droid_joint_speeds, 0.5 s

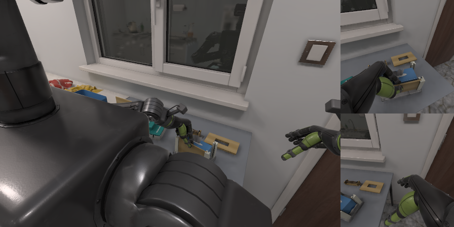R joints -6 65 31 105 87 -72 28, 437 -428 204, 13 56 -82, 98 -22 1, 96, tips 15 -12 123, 21 106 124, 4 106 125, -13 107 122, -28 104 102. L joints 57 15 -72 112 31 -76 91, 423 -122 103, -8 -50 -86, -99 11 3, 0, tips 15 -35 125, 17 -51 125, 6 -44 71, -10 -41 62, -21 -40 57. Torso joints 350. Base. Camera -67 -248 541, 78 35 -52, 43 -90 3

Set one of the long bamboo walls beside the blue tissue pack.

[0.00, 0.00, 0.00, 0.00, 0.00, 0.00, 0.00, 0.00, 0.000, 0.000, 0.000, 0.000, 0.000, 0.000, 0.000, 0.000, 0.000, 0.000, 0.000, 0.000, 0.000, 0.000, 0.000, 0.00, 0.00, 0.00, 0.00, 0.00, 0.00, 0.00, 0.93, 0.000, 0.002, -0.001, -0.002, -0.024, -0.003, 0.000, 0.000, 0.005, 0.000, 0.000, 0.005, -0.001, 0.000, 0.003, 0.000, 0.000, 0.000, 0.000]
